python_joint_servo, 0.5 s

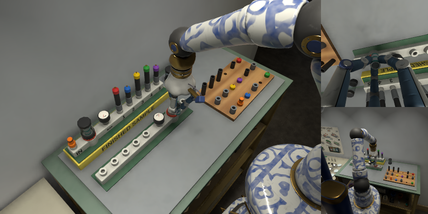R joints -35 27 -26 103 15 52 -50, 498 119 109, 0 1 -100, 60 80 1, 14, tips 0 -14 146, 14 8 146, -13 8 146. Torso joints 525. Base. Camera 123 524 770, 48 -42 -77, -66 -75 -1
arm.servo_j([-0.615, 0.479, -0.451, 1.801, 0.265, 0.915, -0.881])
arm.gripper.move(0.014)
arm.move_thumb(0.000, -0.014, 0.146)
arm.move_index(0.014, 0.008, 0.146)
arm.move_middle(-0.013, 0.008, 0.146)
torso.move(0.525)
base.move(0.000, 0.000, 0.000)

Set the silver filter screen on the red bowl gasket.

arm.servo_j([-0.531, 0.532, -0.393, 1.679, 0.244, 0.971, -1.092])
arm.gripper.move(0.000)
arm.move_thumb(0.000, 0.001, 0.138)
arm.move_index(-0.005, -0.003, 0.134)
arm.move_middle(0.005, -0.001, 0.135)
